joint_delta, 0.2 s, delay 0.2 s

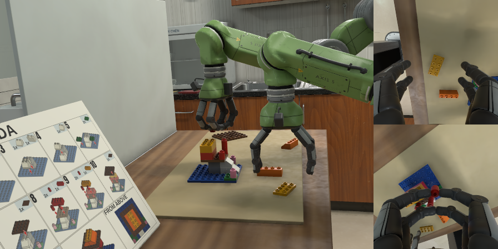R joints -20 15 27 68 124 142 -101, 537 -32 117, 1 0 -100, -42 -91 0, 11, tips 19 -14 130, 18 13 130, -18 7 127, -18 -7 128. L joints -16 -34 45 98 126 140 -37, 344 123 73, -1 0 -100, 100 3 -1, 99, tips 19 58 147, 18 -58 147, -18 -57 147, -18 58 147. Torso joints 772. Base. Camera 234 1015 366, 35 -92 -20, -94 -34 -8

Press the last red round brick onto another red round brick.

R405494500512486523578489t500504498i500492496m500499499r500502499 L500501500500500500500501t500500500i500500500m500500500r500500500 B500500500
